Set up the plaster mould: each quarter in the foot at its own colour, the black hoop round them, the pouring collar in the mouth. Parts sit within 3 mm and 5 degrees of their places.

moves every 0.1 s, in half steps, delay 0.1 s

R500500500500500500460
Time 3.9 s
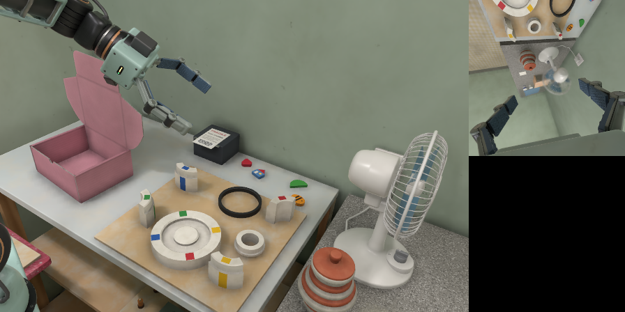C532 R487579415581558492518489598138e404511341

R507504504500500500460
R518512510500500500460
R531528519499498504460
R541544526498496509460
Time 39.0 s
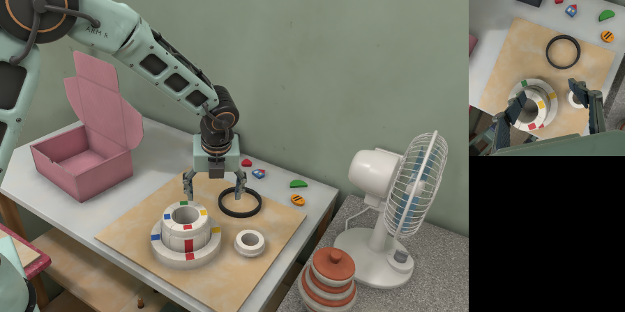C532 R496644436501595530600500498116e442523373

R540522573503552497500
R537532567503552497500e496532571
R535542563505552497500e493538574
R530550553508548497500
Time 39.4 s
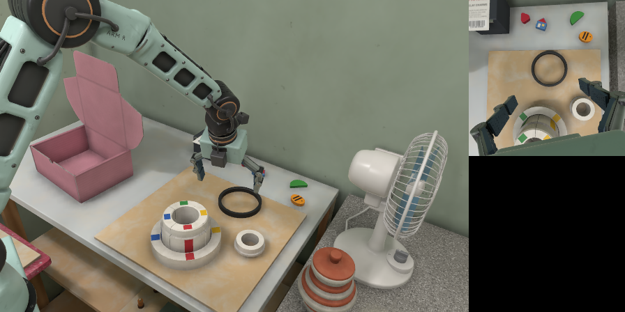C532 R505650451513595528592499460138e442531388

R527554539508542497500
R519556527505534497500
R514556520505524497500
R509548511504514498500
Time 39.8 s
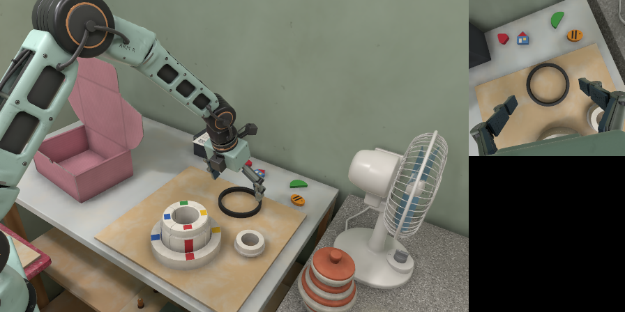C532 R510662460523594527576500435138e443539399

R506536505
R503520503
hold
hold
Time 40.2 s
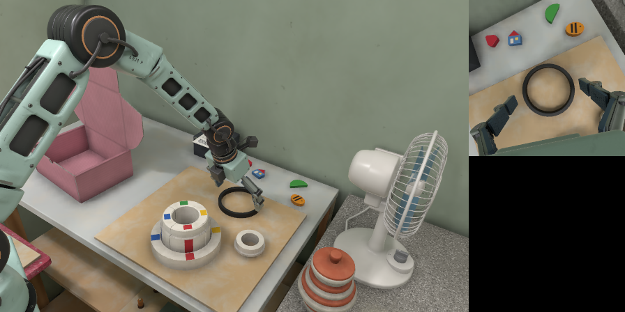C532 R511668461524593527573501432138e445542401

hold
hold
R502510501
R504520501
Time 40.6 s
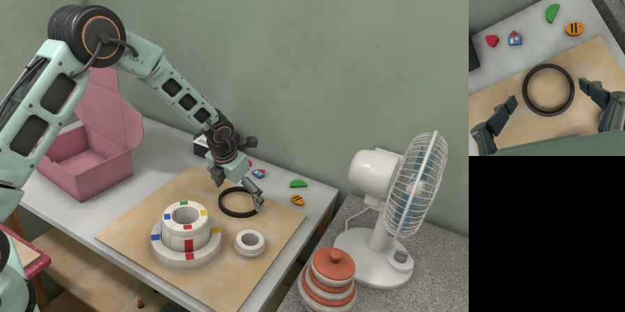C532 R511668461524593527574501432138e445542401

R506524502
R503518503
R502510501
R500504500
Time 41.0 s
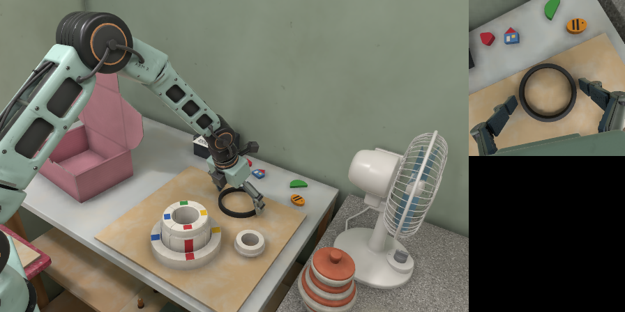C532 R512672461524593527574501432138e447545402

hold
R498500499500502500460
R500500500500502500460
R500500500500500500460
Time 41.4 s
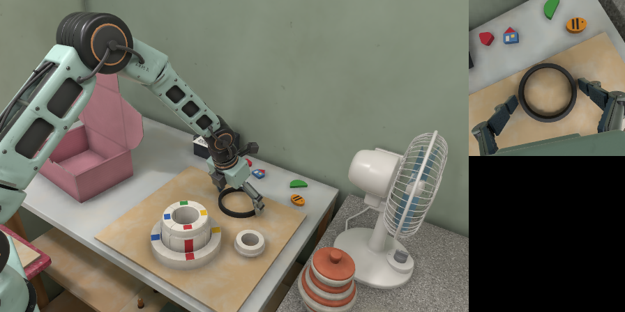C532 R512673461524593527573501432127e447545403

hold
hold
hold
hold
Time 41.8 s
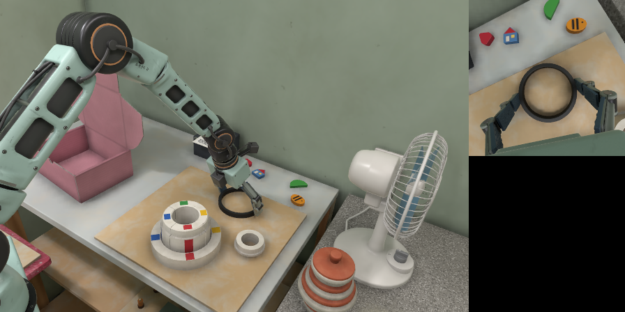C532 R512673461524593527573501432124e447545402

hold
R500484500
R498464499
R497438495
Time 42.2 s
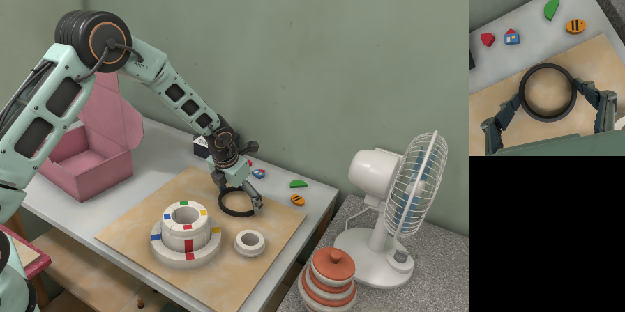C532 R512669461524593527573501432124e445543401

R489422488
R477414475500502500500
R465418458
R452434442
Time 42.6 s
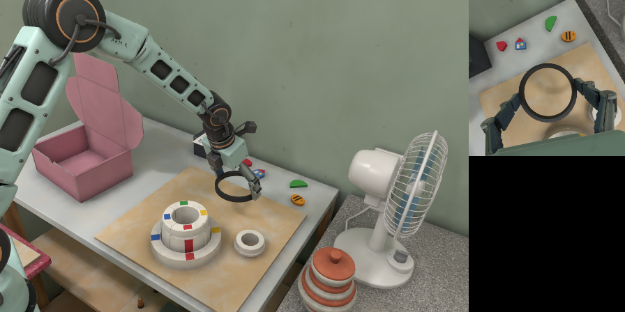C532 R508654457525593527573501431124e439534396

R442452430
R434472423499502502500
R433486422
R434496421
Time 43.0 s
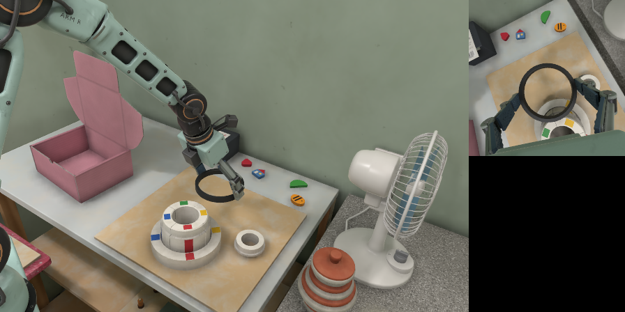C532 R494644440525593527572501431124e426520378

R434498421
R440502429
R449506439
R465512458
